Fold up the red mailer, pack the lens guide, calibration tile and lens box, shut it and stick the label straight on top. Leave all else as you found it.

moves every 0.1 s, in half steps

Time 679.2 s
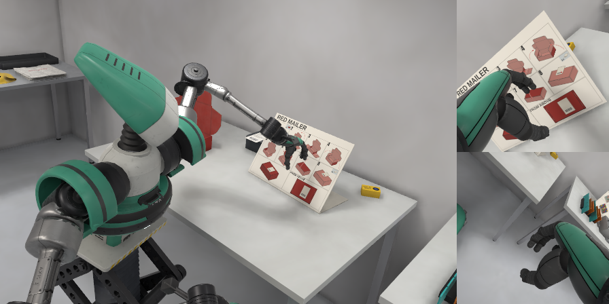C525 R506680396500600500564500577040t515519624i524574625m506574625r490540566l478539560e414657379 L578667595519597515424524440072t515497624i524410626m506409626r490460566l479461560e476594607

B542492434
B539492438
B537493443
B534494448
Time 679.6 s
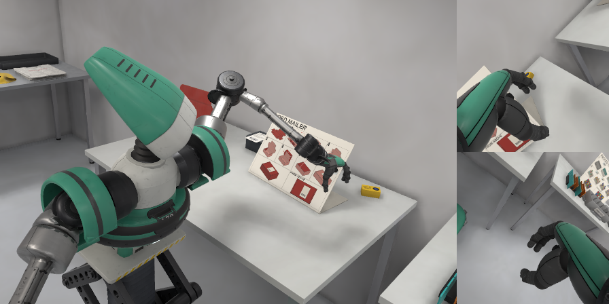C525 R498680372500600500577500564040t515519624i524574625m506574625r490540566l478539560e404657372 L604667555521597511414524455072t515497624i524410626m506409626r490460566l479461560e507594585

B530495454
B525496461
B520497468
B515497475
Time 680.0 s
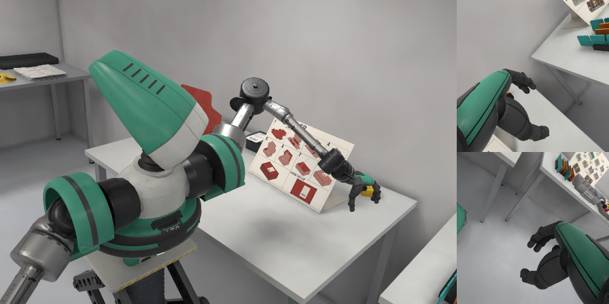C525 R490680357500600500584500554040t515519624i524574625m506574625r490540566l478539560e397657369 L618667526522597509409524466072t515497624i524410626m506409626r490460566l479461560e525594568

B511498483
hold
hold
hold
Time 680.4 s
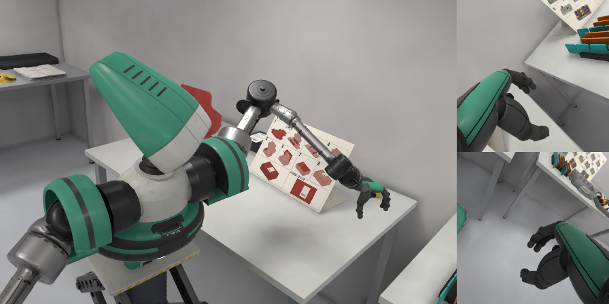C525 R488680354500600500586500552040t515519624i524574625m506574625r490540566l478539560e396657368 L621667519523597508408524468072t515497624i524410626m506409626r490460566l479461560e529595563

hold
hold
hold
R500504500 L500502500
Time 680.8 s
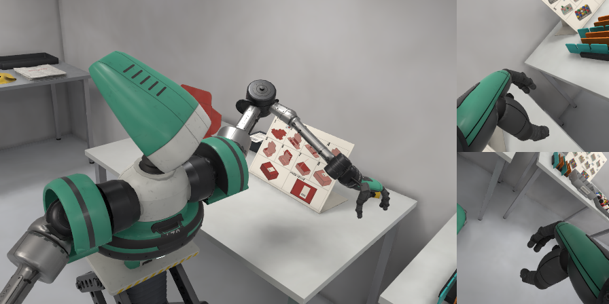C525 R488680354500600500586500552040t515519624i524574625m506574625r490540566l478539560e396657368 L621667519523597508408524468072t515497624i524410626m506409626r490460566l479461560e529594563

R500516500e506528502 L500514500e500518500
R500534500502500501500e512556501 L500534500502500501500e500538497
R501552498e513574499 L501552498e500550493
R502554497e508572499 L502552497e497548493
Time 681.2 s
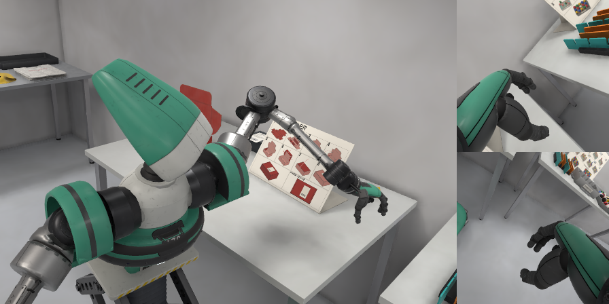C525 R488687354499600501586500552040t515519624i524574625m506574625r490540566l478539560e397667368 L621674519522597509408524469072t515497624i524410626m506409626r490460566l479461560e529601562

R501548498e507566497 L501548498e495546494
R499538502e506560495 L499540502e490542493
R498520503498500499500e507554490 L498522503498500499500e481538492
R498502503e506532495 L498504503e482522497
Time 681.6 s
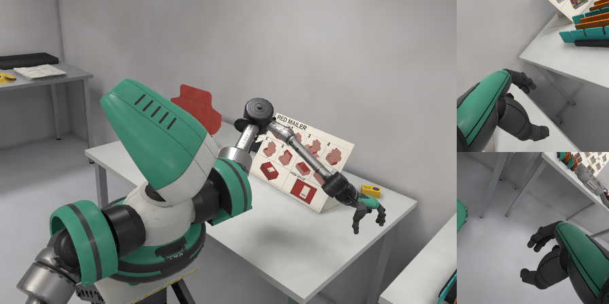C525 R488695354500600500586500552040t515519624i524574625m506574625r490540566l478539560e398680367 L621683519523597508408524468072t515497624i524410626m506409626r490460566l479461560e527610561

hold
hold
hold
hold
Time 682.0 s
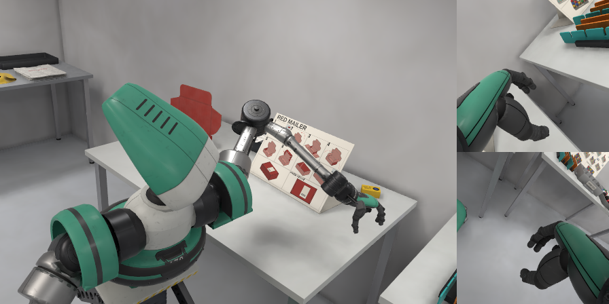C525 R488695354500600500586500552040t515519624i524574625m506574625r490540566l478539560e399681367 L620682519523597508408524468072t515497624i524410626m506409626r490460566l479461560e526611561

R501502498 B500502500
B501510500
B501524500
B501537500
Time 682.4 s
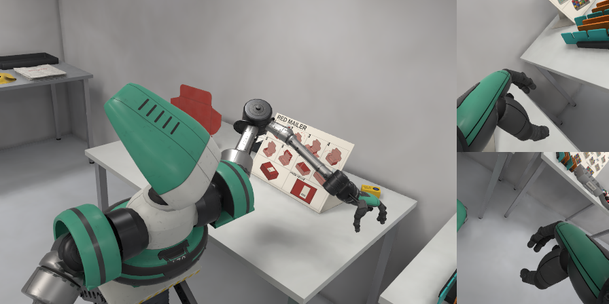C525 R490695356501600500586499551040t515519624i524574625m506574625r490540566l478539560e403681370 L623681521523597508408525469072t515497624i524410626m506409626r490460566l479461560e530611564

B502546500
B502548500
B502544500
B501533500
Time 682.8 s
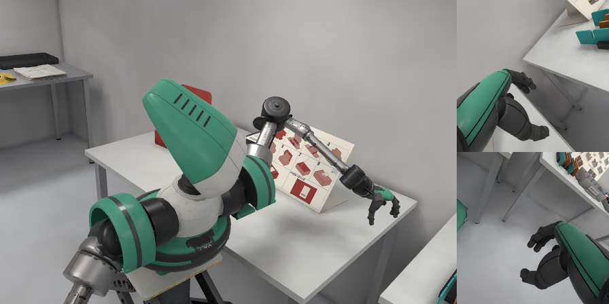C525 R507695369500600500586500552040t515519624i524574625m506574625r490540566l478539560e418681382 L640683535522597508408524468072t515497624i524410626m506409626r490460566l479461560e545611576

B501519500
hold
hold
hold
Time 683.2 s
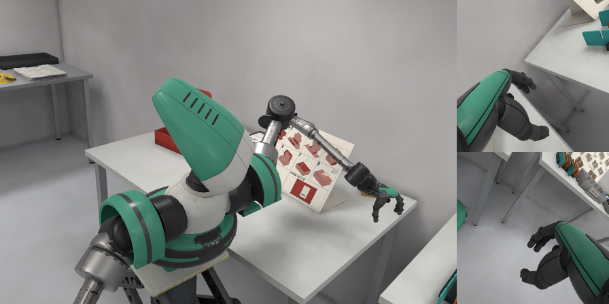C525 R510695372500600500586500552040t515519624i524574625m506574625r490540566l478539560e421681385 L643682537523597508408524468072t515497624i524410626m506409626r490460566l479461560e548611579

hold
hold
hold
hold
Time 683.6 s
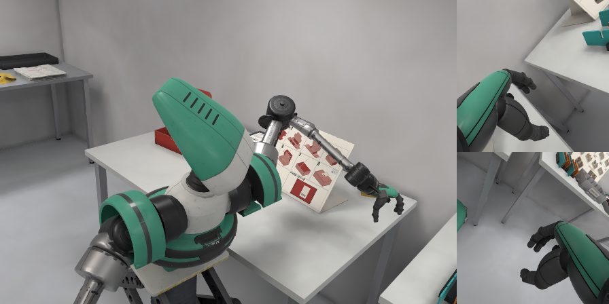C525 R510695372500600500586500552040t515519624i524574625m506574625r490540566l478539560e421681385 L643682537523597508408524468072t515497624i524410626m506409626r490460566l479461560e549611579

hold
hold
hold
L510500517500492500500t500498500i500501500m500502500
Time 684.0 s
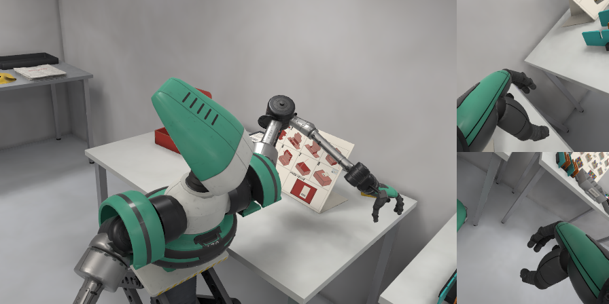C525 R510695372500600500586500552040t515519624i524574625m506574625r490540566l478539560e421681385 L643682537523597508408524468072t515497624i524410626m506409626r490460566l479461560e549611579

L519500536500482500500t500496500
L529502555500472500500t501489500i499504500m500505499r500499498l500500498
L539504570501466498500t500498500i499500500m500501500r500499500l500501500
L544504579501462498500t500502500i500500499
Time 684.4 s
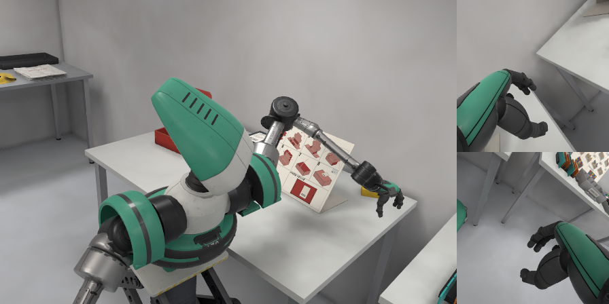C525 R510695372500600500586500552040t515519624i524574625m506574625r490540566l478539560e421681385 L649683548521597512416524452062t515490625i523412626m506413625r490459565l479461559e552612578

L546504580501460498500i500499500r500500501l500500501
L544502579501460498500t500503500
L543502580501460498500
L538504584503460500500
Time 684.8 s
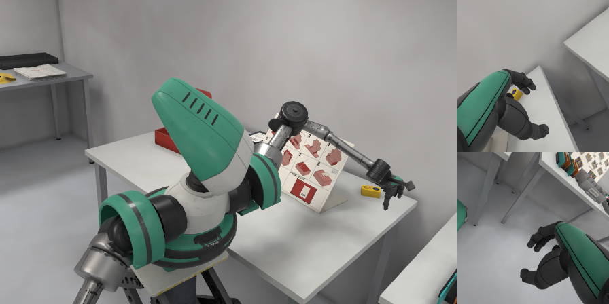C525 R510695372500600500586500552040t515519624i524574625m506574625r490540566l478539560e421681385 L657683563518597517430525433068t515494625i523411626m506412626r490459566l479461560e560616576

L531508587504462501500
L527510589504462501500
L526512590505460504500
L523512591505460504500
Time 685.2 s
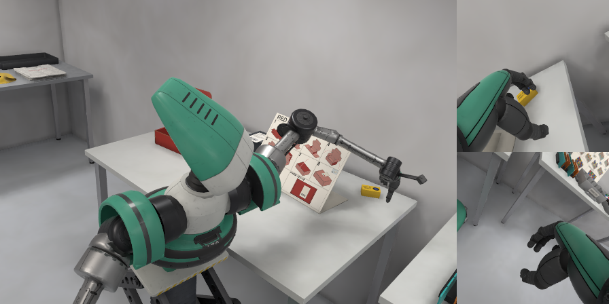C525 R510695372500600500586500552040t515519624i524574625m506574625r490540566l478539560e421681385 L664686583510597524455526415068t515495625i523411626m506412626r490459566l479461560e568621573

L522514590505464504500
L513516585504470501500
L502520583503476500500
L494522580503482500500
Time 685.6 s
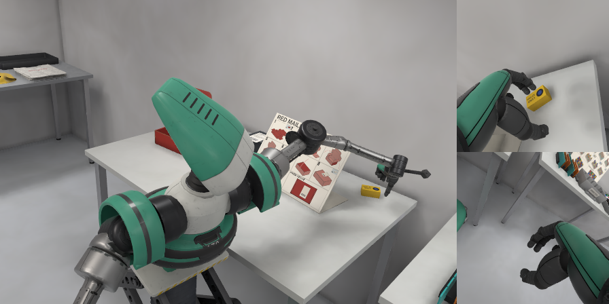C525 R510695372500600500586500552040t515519624i524574625m506574625r490540566l478539560e421681385 L667689599502596527473527408068t515495625i523411626m506412626r490459566l479461560e576629570

L492522576501484498500
L492518563500486500500
L495514545500492500500
L497506525503496500500
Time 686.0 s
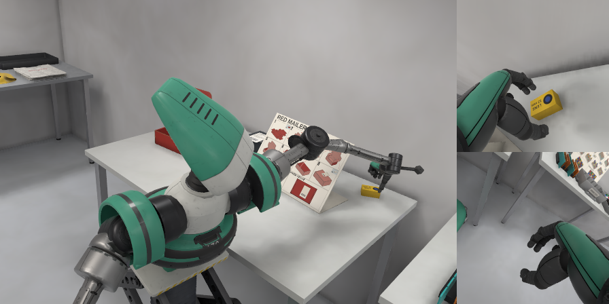C525 R510695372500600500586500552040t515519624i524574625m506574625r490540566l478539560e421681385 L665693614499596527483527405068t515495625i523411626m506412626r490459566l479461560e578634569

hold
hold
L500498500500500500500
hold
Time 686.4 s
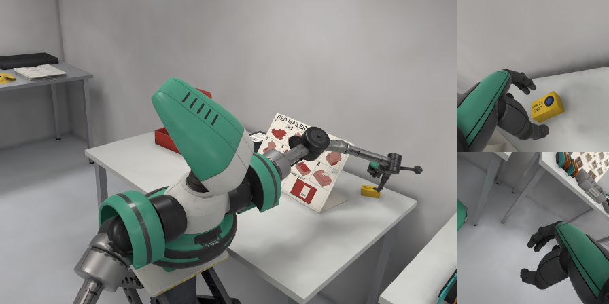C525 R510695372500600500586500552040t515519624i524574625m506574625r490540566l478539560e421681385 L665694616499596528484528405068t515495625i523411626m506412626r490459566l479461560e578634569

hold
L500504507497502500500
L498510516494504498500
L496518529490506497500
